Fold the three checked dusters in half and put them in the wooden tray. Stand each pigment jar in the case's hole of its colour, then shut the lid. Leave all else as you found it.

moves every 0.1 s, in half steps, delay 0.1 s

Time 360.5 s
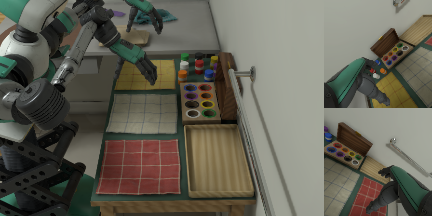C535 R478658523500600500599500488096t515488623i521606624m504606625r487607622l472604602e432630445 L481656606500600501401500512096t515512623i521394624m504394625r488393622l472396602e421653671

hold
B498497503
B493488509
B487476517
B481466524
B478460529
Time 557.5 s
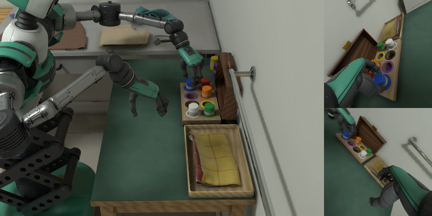C535 R487680510500600500596500527063t515508624i521586625m504586625r487587622l473589609e404651445 L527705596506599492437510577029t514477624i523434625m506433625r490457556l478458551e442664666

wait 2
Lt501492498i499504499m500504498
Lt499500500i500500501m500501500
L500502500t500501500i500499500m500499500
Lt500501500i500498500m500498500
Lt500502500i500498499m500498500
Lt500502500i500497500m500497500
L500498500t500503500i500497500m500497500
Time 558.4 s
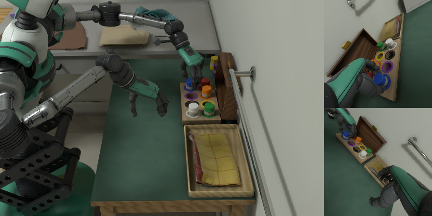C535 R488680510500600500596500527063t515508624i521586625m504586625r487587622l473589609e405651445 L527706596506599492437510577034t514480624i523431625m506431625r490457556l478458551e442664666

Lt500501500i500497500m500496500r500502502l500501502
Li500497500r500501503l500501503
Lt501501500i500496500m500497500r500502507l501502506
Lt501502500i500495500m500496500l501501504
Lr500501503
Lr500500502l500500502
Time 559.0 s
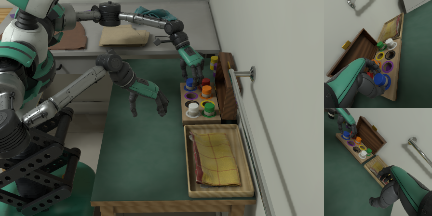C535 R488680510500600500596500527063t515508624i521586625m504586625r487587622l473589609e404651445 L527706596506599492437510577043t515482624i524424625m506424625r490459563l478460556e442664666

Lr500500502
hold
L498498501r500500502l501500501
L498494501l501500501
L500486500r500501501
L500478500l500501501
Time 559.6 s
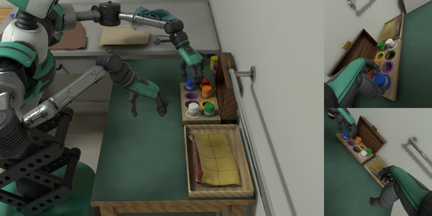C535 R488680510500600500596500527063t515508624i521586625m504586625r487587622l473589609e404651445 L527705596506599492437510577045t515483624i524423625m506423625r490459566l479460559e442664666

L500476500
L498484501
hold
L500498500
hold
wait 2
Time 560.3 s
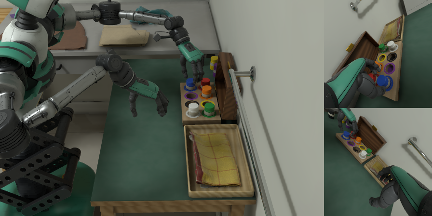C535 R488680510500600500596500527063t515508624i521586625m504586625r487587622l473589609e404651445 L527701596506599492437510577045t515483624i524423625m506423625r490460566l478461559e442663666

L498492501502500499500
L499484505502502496500
L499476510503502494500
L500472516505502493500
L503476526510504489500e492482514
L507484535513506486500e489484518
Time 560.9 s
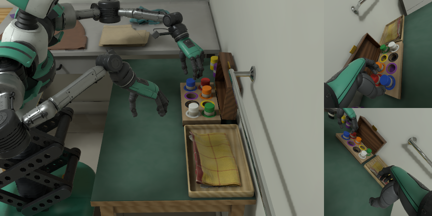C535 R487680510500600500596500527063t515508624i521586625m504586625r487587622l473589609e404651445 L527696598511599495439511579045t515483624i524423625m506423625r490460566l478461559e441660668

L514490548515508482500e484490521
L519496556517508478500
L523496559516508477500
L524498558515508478500
L527500554514508480500
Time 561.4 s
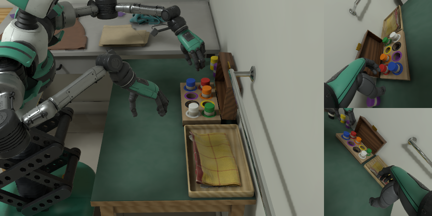C535 R487680510500600500596500527063t515508624i521586625m504586625r487587622l473589609e404651445 L532694612529595508446509584045t515483624i524423625m506423625r490460566l478461559e437659673

L529502550514508480500
L535504552511506480500
L539504551511506480500
L542508545510506481500
L544510537509506483500
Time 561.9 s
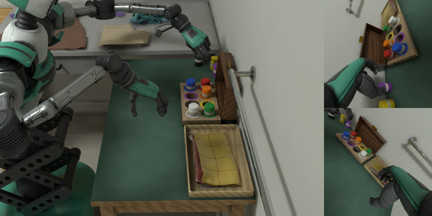C535 R487680510500600500596500527063t515508624i521586625m504586625r487587622l473589609e404651445 L541695626546587516454508588045t515483624i524423625m506423625r490460566l478461559e435661675

L545512525506504487500
L543510514504502491500e517502478
L537514504503500494500
L533516501
L525516499501500497500
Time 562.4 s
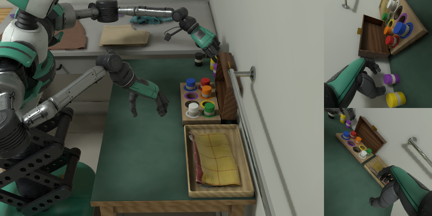C535 R488680510500600500596500527063t515508624i521586625m504586625r487587622l473589609e404651445 L553698631554582519457508590045t515483624i524423625m506423625r490460566l478461559e440663669

L515510498
L506504499
hold
hold
L500504500
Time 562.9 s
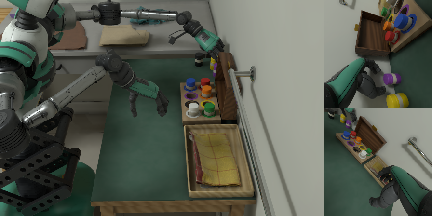C535 R487680510500600500596500527063t515508624i521586625m504586625r487587622l473589609e404651445 L556700631555582518457509590045t515483624i524423625m506423625r490460566l478461559e441663667

L501508502
L499514503
L498518501
L498520501
L500520500
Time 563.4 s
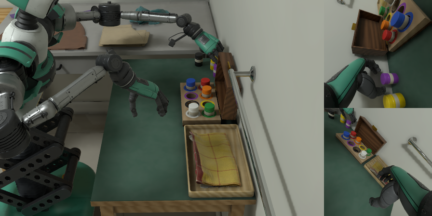C535 R487680510500600500596500527063t515508624i521586625m504586625r487587622l473589609e404651445 L556704631555582519457509590045t515483624i524423625m506423625r490460566l478461559e441665666

L500520500
L500520500
L500516500
L499510498
L499504498
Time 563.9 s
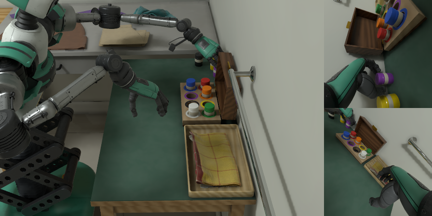C535 R488680510500600500596500527063t515508624i521586625m504586625r487587622l473589609e404651445 L556709631555582519457509590045t515483624i524423625m506423625r490460566l478461559e441667666

hold
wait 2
Lt500495500i500504500m500505500
hold
Lt500495500i500504500
Lt500496500i500504500m500505500
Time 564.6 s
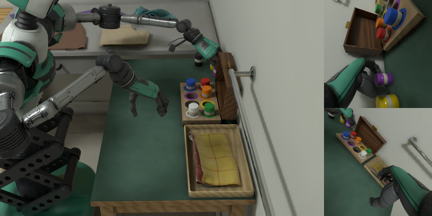C535 R488680510500600500596500527063t515508624i521586625m504586625r487587622l473589609e404651445 L556709631555582519457509590038t515479624i523426625m506427625r490460566l478461559e441667666

Lt500496500i500504500
Lt500496500m500505500
Lt500501500i500504500m500499500
hold
Lt500499499i500499500m500501499
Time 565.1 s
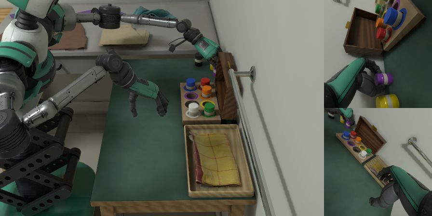C535 R487680510500600500596500527063t515508624i521586625m504586625r487587622l473589609e404651445 L556709631555582519457509590033t515478625i524431625m506429626r490460566l478461559e441667666

Lt500490499i500501500m500505499
Lt501485497i500503499m500507498r500500497l501500497
Lt500489498
Lt501489498i499505499m500507498l501499497
Lm500508498r500500497l501499497
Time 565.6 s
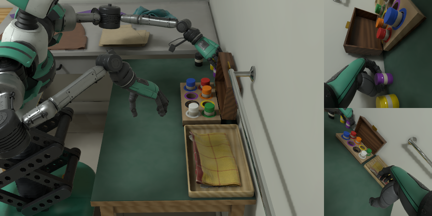C535 R488680510500600500596500527063t515508624i521586625m504586625r487587622l473589609e404651445 L556709631555582519457509590030t515475624i524431625m506430625r490460563l479461557e441667666

Lt501488497i499505499
Lr500500497l500500498
Lr500499497l500500498
L498498501t500487497i499506499l500500498
L498494501r500499497l500499498
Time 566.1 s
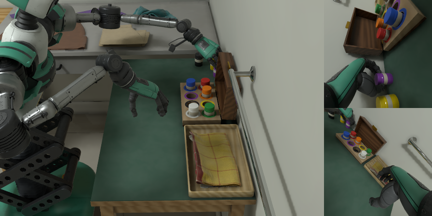C535 R488680510500600500596500527063t515508624i521586625m504586625r487587622l473589609e404651445 L556709631555582519457509590030t516475624i524431625m506430625r490460559l479460553e441667666

L498486501t500486497
L497474499m500508497r500499498l500499499
L493468500l500499499
L490464499t500485496m500509497r500499499
L481460495500498500500t500483496i499507498m500509497r500499499e489478520
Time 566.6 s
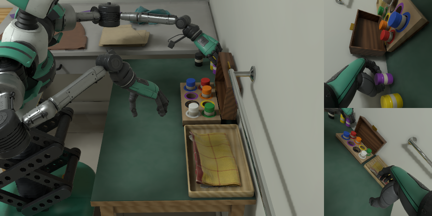C535 R488680510500600500596500527063t515508624i521586625m504586625r487587622l473589609e404651445 L555703631555582519457509590030t515476624i523431625m506431625r490459557l478459551e440665668

L471458489e484476528
L460460484500496500500r500498499e480478533
L452464477500494500500
L452468473500494500500
L454476469500494500500
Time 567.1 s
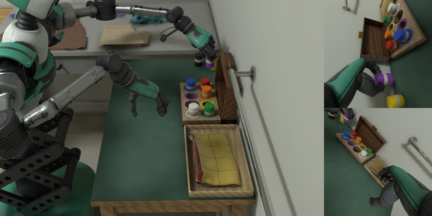C535 R488680510500600500596500527063t515508624i521586625m504586625r487587622l473589609e405651445 L544693626554581521453509588029t515475624i523432625m506431625r490457556l478458551e435660675

L458484464500492500500
L461488460498492501500
L462490455498492501500
L462490450501492502500
L463492445501492502500
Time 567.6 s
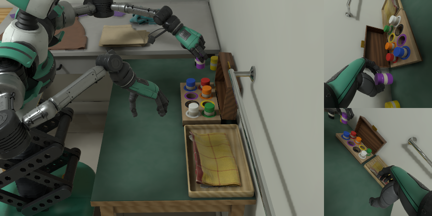C535 R488680510500600500596500527063t515508624i521586625m504586625r487587622l473589609e405651445 L534690616552582525447509584029t515475624i523432625m506431625r490457556l478458551e433659677

L467492443500490500500
L471494443500490500500e517496481
L477496441500492500500e523494475
L483496438500492500500
L488502435500492500500
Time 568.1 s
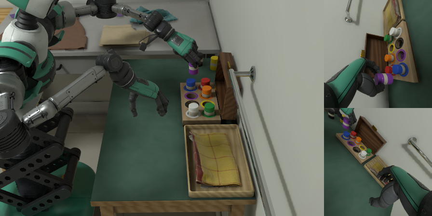C535 R487680510500600500596500527063t515508624i521586625m504586625r487587622l473589609e405651445 L527689600550582529440508580029t515475624i523432625m506431625r490457556l478458551e439658672

L491500433500492500500
L491504433500492500500
L493508440500492500500
L494510450
L496518465
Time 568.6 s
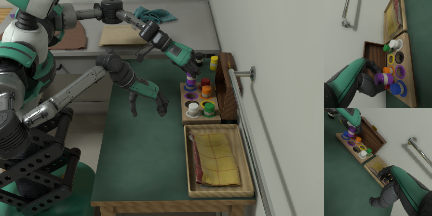C535 R488680510500600500596500527063t515508624i521586625m504586625r487587622l473589609e405651445 L526691584548582532435508575029t515475624i523431625m506431625r490457556l478458551e446660660

L499532478
L500538488e502512492
L500534496e500508496
L499524498499500498500
L500516500
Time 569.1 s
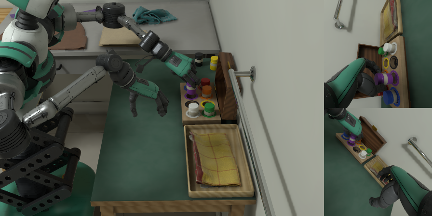C535 R488680510500600500596500527063t515508624i521586625m504586625r487587622l473589609e404651445 L526699581548582532435509575029t515475624i523432625m506431625r490457556l478458551e447663658

L500508500
L500502500
hold
hold
L498500501
L499504498
